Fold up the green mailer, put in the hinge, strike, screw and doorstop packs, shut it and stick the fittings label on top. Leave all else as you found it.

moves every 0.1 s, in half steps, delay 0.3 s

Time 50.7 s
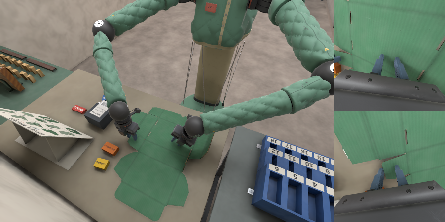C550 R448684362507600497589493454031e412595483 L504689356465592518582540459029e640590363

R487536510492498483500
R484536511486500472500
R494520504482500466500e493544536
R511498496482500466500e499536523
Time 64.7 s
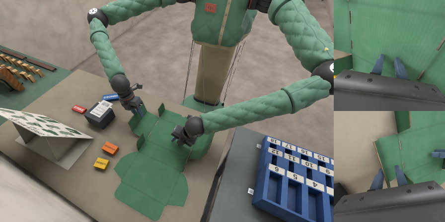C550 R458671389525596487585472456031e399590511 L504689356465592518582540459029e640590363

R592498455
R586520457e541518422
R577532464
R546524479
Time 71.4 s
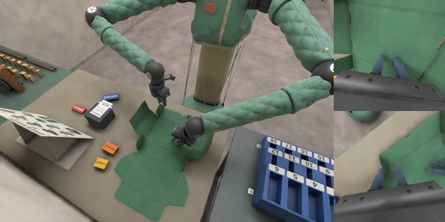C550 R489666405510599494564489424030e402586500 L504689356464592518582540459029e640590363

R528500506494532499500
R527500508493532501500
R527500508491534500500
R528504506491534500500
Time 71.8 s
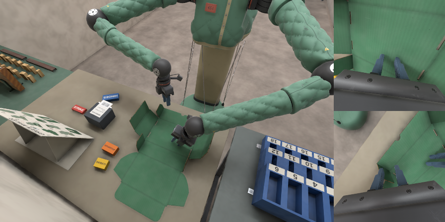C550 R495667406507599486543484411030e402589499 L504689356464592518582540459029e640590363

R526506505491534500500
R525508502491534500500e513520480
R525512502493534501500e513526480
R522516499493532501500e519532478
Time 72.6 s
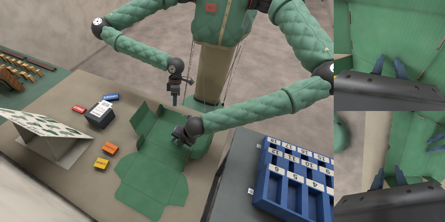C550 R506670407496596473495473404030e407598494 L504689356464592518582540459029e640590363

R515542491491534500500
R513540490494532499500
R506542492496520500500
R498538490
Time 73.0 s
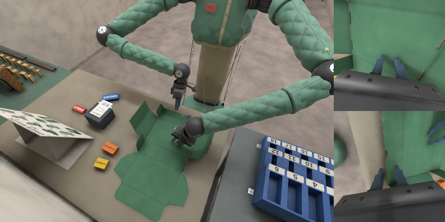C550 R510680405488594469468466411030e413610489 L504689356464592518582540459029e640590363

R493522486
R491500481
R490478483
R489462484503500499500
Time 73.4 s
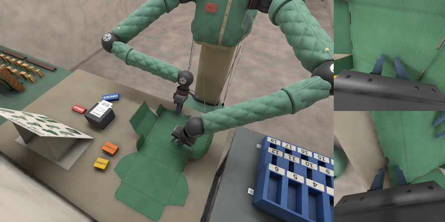C550 R511688403484593468457464417030e416616488 L504689356464592518582540459029e640590363

R487456479511500496500e496468483
R485460474519500491500e499466478
R482464466523500486500
R480472461524500484500
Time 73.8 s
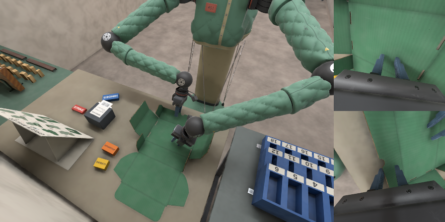C550 R509685399484594469457465417031e416614487 L504689356464592518582540459029e640590363

R486494468513498480500
R495514481500498474500
R498522488495500472500
R500524491494500469500
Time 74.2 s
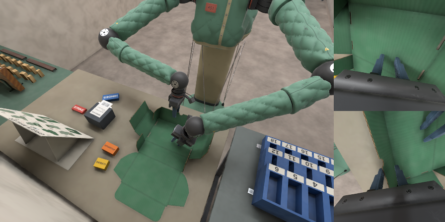C550 R506678393493599485455484412031e415607483 L504689356464592518582540459029e640590363

R500524489494498469500
R500524489494498469500
R503524488494498469500
R502522490495498472500
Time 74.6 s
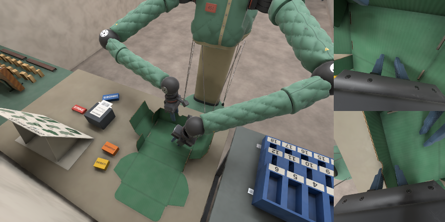C550 R506682390517597484454494412031e413614492 L504689356464592518582540459029e640590363

R501514494495498482500
hold
R500500500499500497500
hold
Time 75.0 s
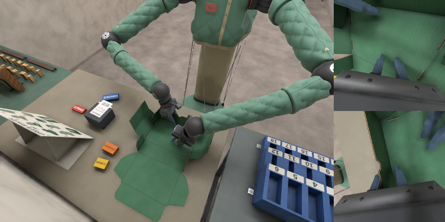C550 R506687387535592482454500411031e412619498 L504689356464592518582540459029e640590363

R500498500
R500498500500500500470
hold
hold
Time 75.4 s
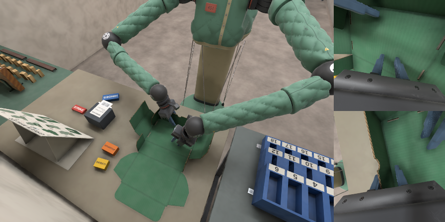C550 R506688387538590481454500411031e412620499 L504689356464592518582540459029e640590363

hold
hold
hold
hold
hold
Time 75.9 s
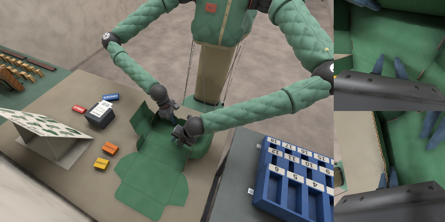C550 R506688387538590480455499411003e412620499 L504689356464592518582540459029e640590363

L502512505
L502494505
L502476505
L502476505
L500482504
hold
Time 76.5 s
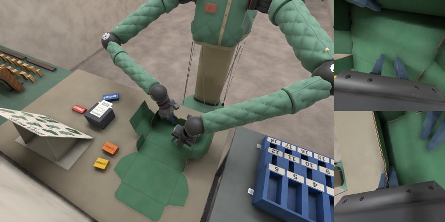C550 R506688387538590480455499411003e412620499 L504688356464592518582540459030e640590363

hold
L503454493502502496500e488484497
R502498501 L506416481507504490500e481462494
L508416466512504481500e461466494
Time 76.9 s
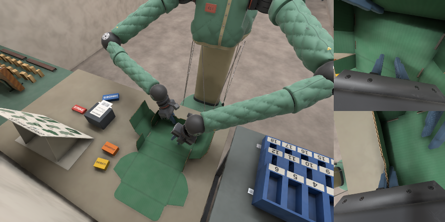C550 R506687387538590480455499411003e412620500 L504686357464591519582541459030e642589362

L510440456520506474500e443480497
L511452450522508470500
L512456448522508470500
L512466448522508470500
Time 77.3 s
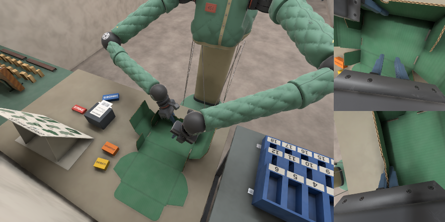C550 R506687387538590480454499411003e412619499 L506672351474593526584535459030e640581361

L513476445522508470500
L515494441520508469500
L515514441519508471500
L513526445518508473500
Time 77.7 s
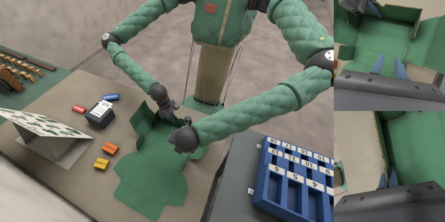C550 R506687387538590480454499411003e412620499 L508664339496590543588523459030e626578361

L513532449516506474500
L520542465514506478500
L527558492511506481500e388570552
L529554508506504487500e420558539
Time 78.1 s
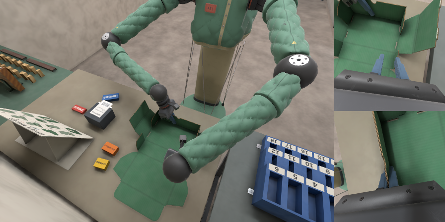C550 R506687387538590480455499411003e412620499 L510667326517581556590511457030e605583365

L518528508503502493500e442542534
Le452528525
Re505500489
hold
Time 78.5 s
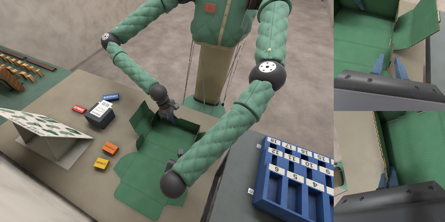C550 R506687387538590480454499411003e412619499 L514678324528574561589504455030e589592371

L505500504
hold
hold
L505496504
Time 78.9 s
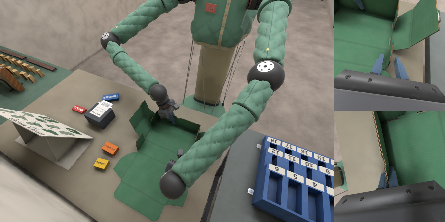C550 R506687387538590480455499411003e412619499 L514678324528574561589503455030e588593372

hold
hold
L509510515499500502470
L511520524
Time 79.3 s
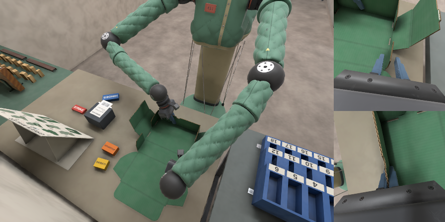C550 R506687387538591480454499411003e412619499 L514678324528574561589503455030e588593371

L512516518
hold
hold
hold
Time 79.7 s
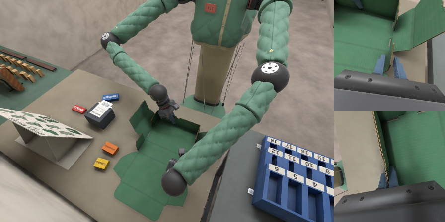C550 R506687387538590480454499411003e412619499 L515681327528574561589504455013e591593370

hold
hold
L504494506484500502500
L506490511470498504500
L509488515465498506500
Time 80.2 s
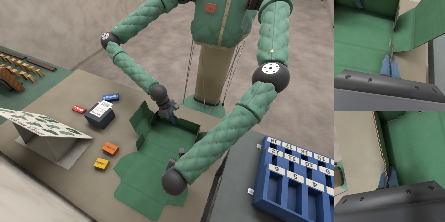C550 R506688387538590480455499411003e412619499 L515681327528574561589504455002e592594370

L506490516465498506500
L504490515465498506500
L504492515464496508500e531464489
L506492516464496508500
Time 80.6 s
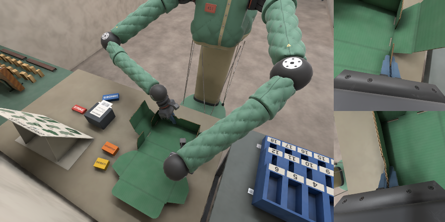C550 R506688387538590480455500411003e412619499 L516680329525586544589497455002e604586366

L505494518464496508500
L507494518464496508500
L507496518466494509500
L506496516466494507500
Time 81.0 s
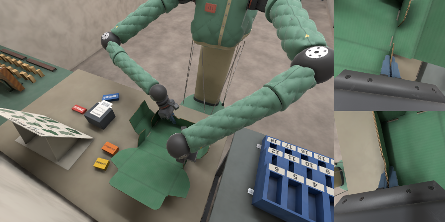C550 R506688387538590480455500411003e412619499 L516679332520596520591490460002e614575362

L505498518466494507500e500476500
L505500518466494509500e497474501
L508500517467494512500
L508502517468496514500
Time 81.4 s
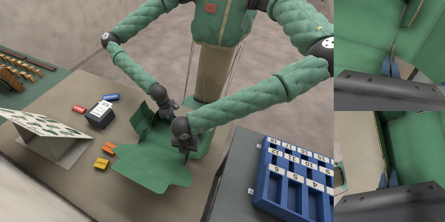C550 R506688387538590480455500411003e412619499 L517678336514599495593485467002e621567361

L509502515469498515500
L511504516469500515500
L511504516471500516500e503508499
L508502512483500510500
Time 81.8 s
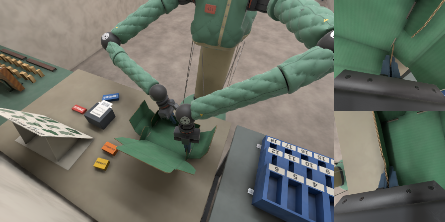C550 R506687387538590481455500411003e411620499 L518679339504594467596487475002e625560361

hold
L501500503
hold
L502498501502500501540
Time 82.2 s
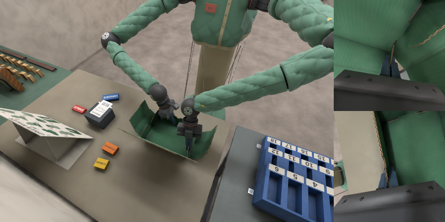C550 R506687387538590481455500411003e412619499 L519680341497589454597491477002e627559361

L502498501500500500540
L501500503500500500540
L501498503500500500540
L503498503502500501540
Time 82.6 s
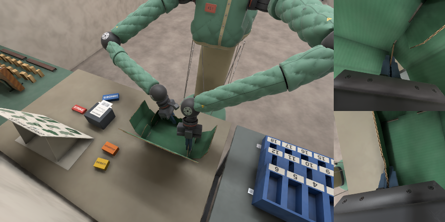C550 R506688387538590481455500411003e412619499 L519680341498589454597491476002e626560361

L503498503502500501540
L502498501499500502540
L502498501499500502540
L502498501500500500540
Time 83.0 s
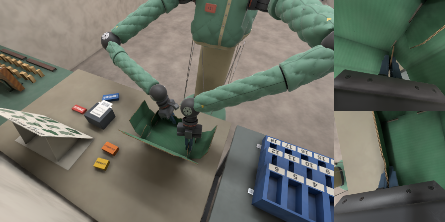C550 R506688387538590480455500411003e412619499 L519680341498589455597491477017e626560361

L502498501500500500534
hold
hold
L502490505
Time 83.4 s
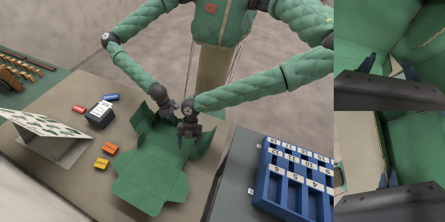C550 R506687387538590480454499411003e412619499 L519680341497589454597491476084e627560361

L498464519504490502500
L495440531507478505500e493484501
L495440526510470507500e493486501
L497456512510468507500e496498500
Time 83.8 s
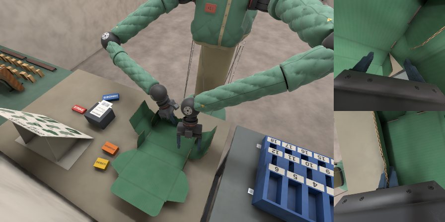C550 R506687387538590480454499411003e412619499 L519679342497589455597491477084e627560361

L499472497510468507500e494512499
L499476493510466507500e494512499
L496476489512464507500e489514500
L500480491514464508500e494514499
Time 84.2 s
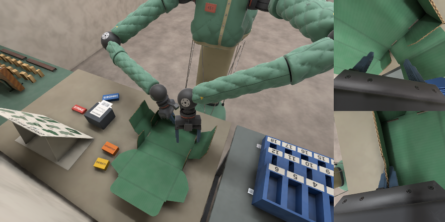C550 R506687387539590480454500411003e412619499 L518668346502592461600497498084e628556361

L500482489512464507500
L500484489510466507500
L498486488510468507500
L500486489510468507500
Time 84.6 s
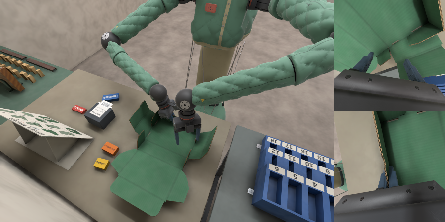C550 R506688387538590480454499411003e412619499 L518664343505595469597502523084e629556361

L501488487510468507500
L501490487509468508500e492522499
L500492485509468508500e494518499
L502492486509468508500
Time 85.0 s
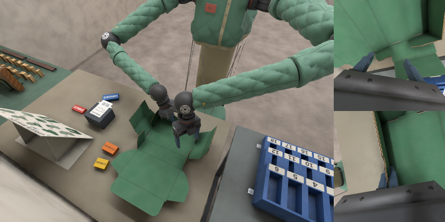C550 R506687387538590480454499411003e412619499 L517661340507598479587504549084e630559361

L502498486510466507500
L502502486510468507500
L504506482509468508500
L506510481509468508500
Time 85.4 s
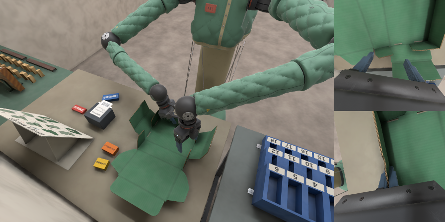C550 R506687387538590480454499411003e412619499 L517661337506599489572504570084e632561361

L504512480510468507500e489526500
L504512482510470507500
L502506490507482505500
L503500497501494503500
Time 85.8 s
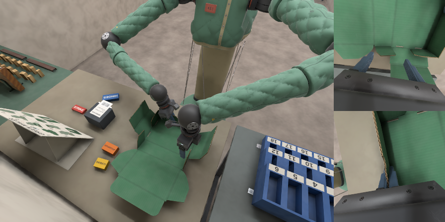C550 R506687387538590480454499411003e412619499 L517663333502600496555502583084e634565361

L502496501
hold
hold
hold
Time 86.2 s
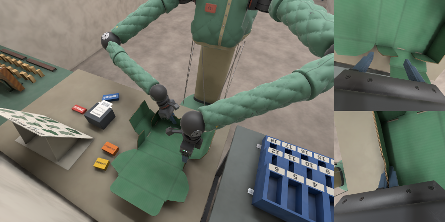C550 R506687387538590480454499411003e412619499 L517665331500600500545500589084e635567361

hold
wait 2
L499528497
L499558493
L500562496
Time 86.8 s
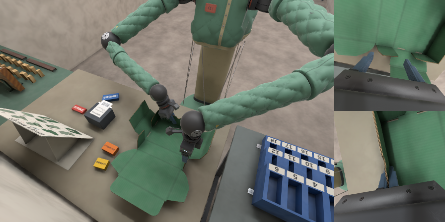C550 R506687387538590480454499411003e412619499 L517665331500600500545500589084e635567361

L502538501
L514504528e496504500
L527476549
L528470551
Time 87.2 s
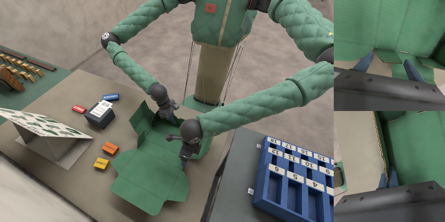C550 R506688387538590480454500411003e412619499 L517675329500600500545500589084e632573361

L524482545
L520488539
L520496539
L521502542e504504500
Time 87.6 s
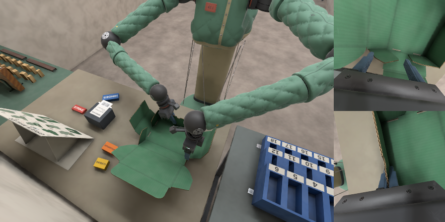C550 R506687387538590481455500411003e412618499 L522672339499600499545501589085e639570361

L523508543
L524514541
L521518537
L516516529
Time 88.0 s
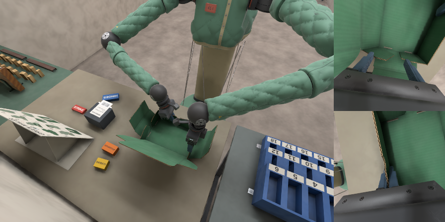C550 R506688387538590481455500411003e412619499 L525671346499600498545502589085e643569361

L510512517
L506512507
L503514503
L504514502
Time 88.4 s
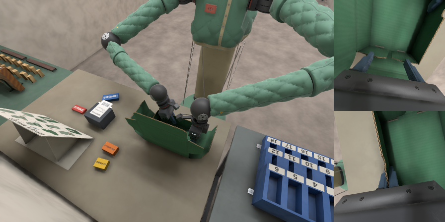C550 R506688387538590481455500411003e412620499 L529673353499600499545502589084e646570361

hold
L504514502
hold
R502498501502502501528
hold
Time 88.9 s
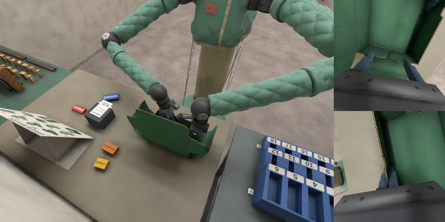C550 R506688387538590481455500411003e412620499 L529673353499600499545502589084e646570361

hold
R502496501
R499490502
R484456511
R466420518498500499500
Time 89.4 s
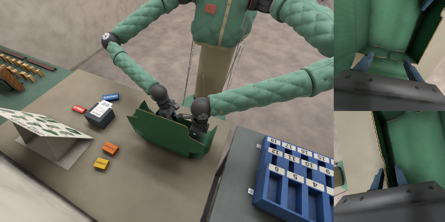C550 R506688387538591481455500411031e412620499 L529673353499600499545501589084e646570361

R454402521496494500500
R449406521491488500500
R444416519486482503500
R441428516481476503500
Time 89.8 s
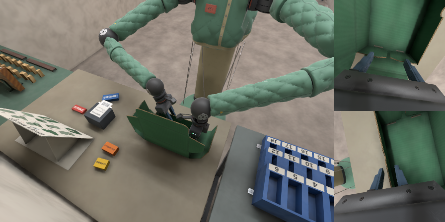C550 R501676389538590480455499411031e409615502 L529673353499600499545501589084e646570361

R442436514477472503500
R444444513477470503500e477468547
R444444513477470503500e481470544
R444444513477472503500
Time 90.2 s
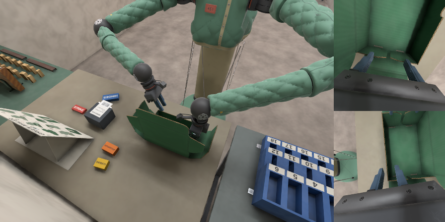C550 R487658394540588474471485405031e400605516 L529673353499600499545501589084e646570361

R448448514479472504500
R446448514477472503500
R450456511477472503500
R450462509477470503500
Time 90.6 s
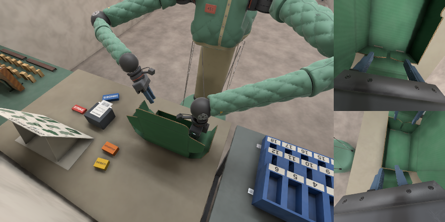C550 R476648396544584469490470405031e397599525 L529673353499600499545501589084e646570361

R457476503477470503500
R459488499477472503500
R464504497477472503500
R467512495477472503500
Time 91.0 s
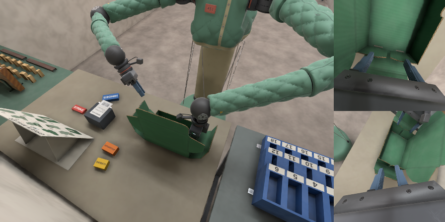C550 R464639398549580465511454412031e394596535 L529673353500600499545501589084e646570361

R468520493477472503500
R472524490477472503500
R475528491479472504500
R474530491477470503500
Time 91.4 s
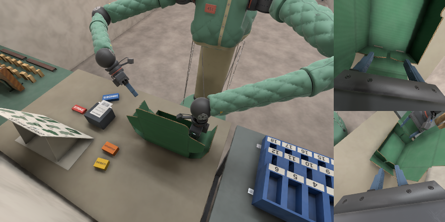C550 R455642397556574462532439428031e395600541 L529673353500600499545501589084e646570361

R474530489477472503500
R476536490477472503500e511528481
R479540489476472505500e512532477
R483550488478472506500e515540470
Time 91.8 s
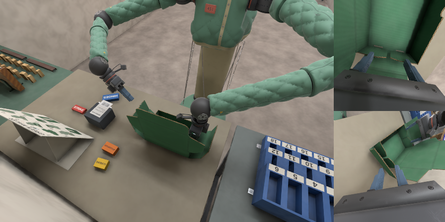C550 R449649395563568463547429447031e396605540 L529673353500600499545501589084e647570361

R503568484484480502500e520548465
R519578482491488500500
R518554488
hold
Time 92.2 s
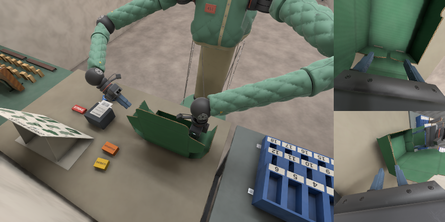C550 R445658392568565466556424467031e398610538 L529673353500600499545501589084e647570361

hold
R503496503499500502500
R502498501
hold
